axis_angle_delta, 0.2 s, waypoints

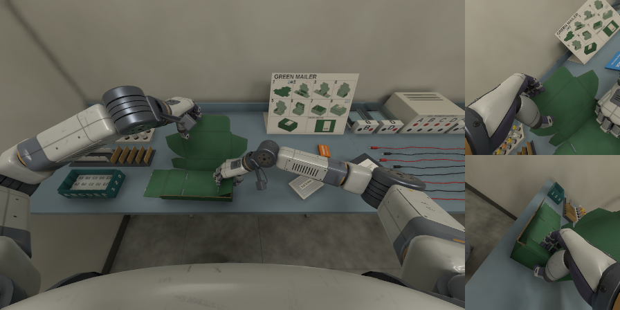R 439 15 49, 2 10 -99, 4 99 10, 47, tips 15 22 123, 21 83 125, 4 85 125, -12 82 122, -28 77 109. L 512 128 287, 24 -8 -97, -92 30 -26, 59, tips 15 -10 125, 21 -84 125, 4 -85 125, -12 -85 122, -27 -83 111. Base. Head 0 52. Camera 122 1 637, 62 0 -79, 0 -100 0

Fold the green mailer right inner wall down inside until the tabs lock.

right position: 0.1 -0.7 -1.4; rotation: -0.95 0.29 -0.08 2.1; gripper: 3.2; thumb: 0.0 0.1 0.0; index: 0.0 -0.9 0.0; middle: 0.0 -0.8 0.0; ring: 0.0 -0.1 0.0; little: 0.0 0.0 0.0
left position: 5.5 -1.4 0.4; rotation: -0.45 -0.89 0.00 1.1; gripper: 6.0; thumb: 0.0 0.1 0.0; index: 0.0 0.0 0.0; middle: 0.0 0.0 0.0; ring: 0.0 0.0 0.0; little: -0.1 -0.3 -0.1
base: 0.0 0.0 0.0
head: -0.1 0.0
